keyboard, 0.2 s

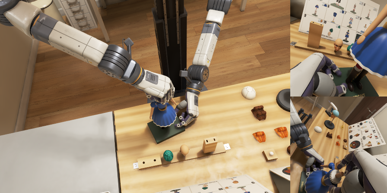R -42 617 408, 0 100 0, 99 0 -10, 27, tips 15 17 124, 15 76 125, 6 43 74, -10 40 66, -22 39 59. L -2 833 422, -75 56 -35, -41 2 91, 11, tips 18 -29 124, 17 -66 125, 6 -44 73, -10 -41 65, -21 -39 58. Base. Camera 861, -13 82 55, 99 15 0

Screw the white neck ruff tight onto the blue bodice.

R> x1 thumb 0 1 0 index -1 -1 0 L> z5
